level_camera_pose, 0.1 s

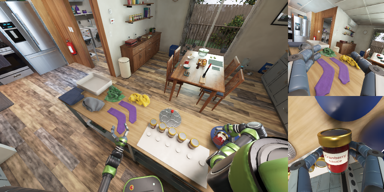R 614 785 300, -13 99 -10, 56 0 -83, 62, tips 0 -40 145, 12 40 147, -12 40 147. L -198 721 366, -26 -17 95, 96 -11 24, 76, tips 0 47 145, 12 -46 147, -12 -47 147. Base. Camera 1834, 0 71 70, 100 0 0
R654696325487599490556500417062t500500500i500500500m500500500 L450680341474483595596489524076t500500500i500500500m500500500 B500500500

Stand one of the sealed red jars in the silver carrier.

R652695325486599492557501418047t500518497i500484498m500483498 L450680341474483595596489524077
